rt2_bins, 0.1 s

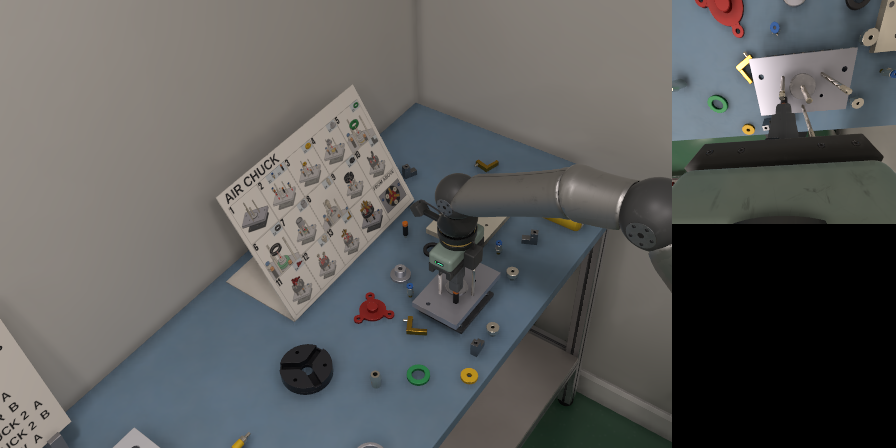R 598 172 103, 0 0 -100, 34 -94 0, 0. Base. Camera -197 790 1256, 64 -31 -70, -51 -85 -9

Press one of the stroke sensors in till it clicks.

0 128 128 127 128 128 128 255 128 128 128
